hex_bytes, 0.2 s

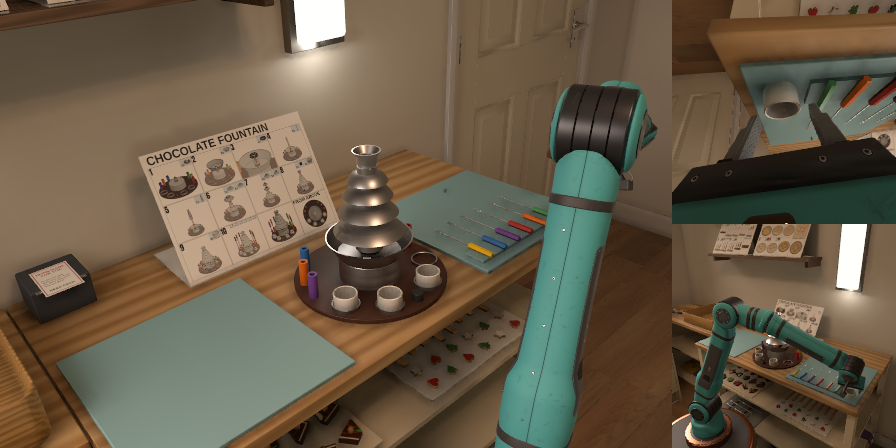R 528 673 1363, -45 82 35, -61 0 -79, 67. Camera 729, -3 47 88, 100 5 0

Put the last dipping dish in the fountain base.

84C802870800800800649
